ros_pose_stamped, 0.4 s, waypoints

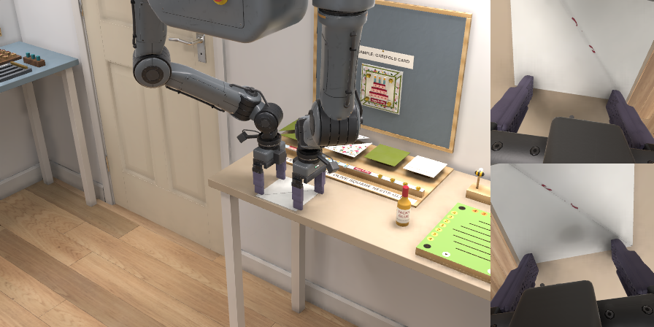R 286 -5 14, 0 0 -100, 100 0 0, 94. L 286 132 14, 0 0 -100, -100 -1 0, 94. Base. Camera -962 -859 963, 66 57 -48, 64 -77 -4
right_pose: {position: {x: 0.2857, y: -0.0054, z: 0.0137}, orientation: {x: -0.705, y: -0.709, z: -0.001, w: 0.001}}
right_gripper: {position: 0.0940}
left_pose: {position: {x: 0.2857, y: 0.1321, z: 0.0137}, orientation: {x: 0.711, y: -0.704, z: 0.000, w: 0.000}}
left_gripper: {position: 0.0940}
base: {forward: 0.0000, left: 0.0000, turn_left: 0.000}

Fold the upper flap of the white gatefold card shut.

right_pose: {position: {x: 0.2846, y: -0.0056, z: 0.0057}, orientation: {x: -0.702, y: -0.712, z: -0.001, w: 0.001}}
right_gripper: {position: 0.0540}
left_pose: {position: {x: 0.2847, y: 0.1319, z: 0.0047}, orientation: {x: 0.711, y: -0.704, z: 0.000, w: 0.000}}
left_gripper: {position: 0.0540}
base: {forward: 0.0002, left: 0.0001, turn_left: 0.000}
